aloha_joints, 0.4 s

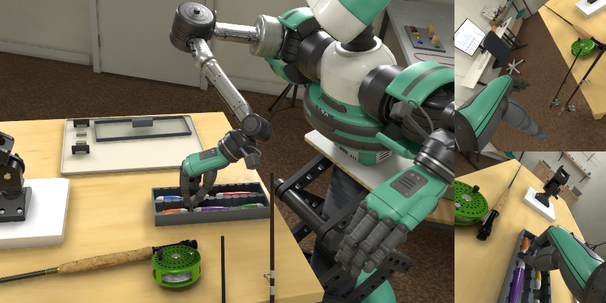R joints 116 18 -113 119 -128 93 -51, 480 -14 785, 14 -2 -99, 91 -39 13, 0, tips 15 41 125, 16 55 126, 7 45 64, -10 41 58, -22 41 52. L joints 100 117 -62 134 96 -71 20, 387 400 967, -1 1 -100, -100 0 1, 96, tips 15 12 123, 21 -106 124, 4 -106 125, -13 -107 122, -28 -104 102. Torso joints 141. Base. Camera 867 733 1428, -45 -73 -52, -87 48 9
[1.744, 2.040, -1.079, 2.333, 1.668, -1.231, 0.349, 1.00, 0.015, 0.012, 0.123, 0.021, -0.106, 0.124, 0.004, -0.106, 0.125, -0.013, -0.107, 0.122, -0.028, -0.104, 0.102, 2.029, 0.319, -1.978, 2.076, -2.234, 1.623, -0.885, 0.00, 0.015, 0.041, 0.125, 0.016, 0.055, 0.126, 0.007, 0.045, 0.064, -0.010, 0.041, 0.058, -0.022, 0.041, 0.052, 0.141, 0.000, 0.000, 0.000]

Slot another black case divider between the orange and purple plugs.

[1.744, 2.040, -1.079, 2.333, 1.668, -1.231, 0.349, 1.00, 0.015, 0.012, 0.123, 0.021, -0.106, 0.124, 0.004, -0.106, 0.125, -0.013, -0.107, 0.122, -0.028, -0.104, 0.102, 2.023, 0.318, -1.987, 2.075, -2.243, 1.619, -0.880, 0.00, 0.015, 0.043, 0.124, 0.017, 0.054, 0.125, 0.007, 0.045, 0.064, -0.011, 0.042, 0.058, -0.021, 0.041, 0.052, 0.141, 0.000, 0.000, 0.000]
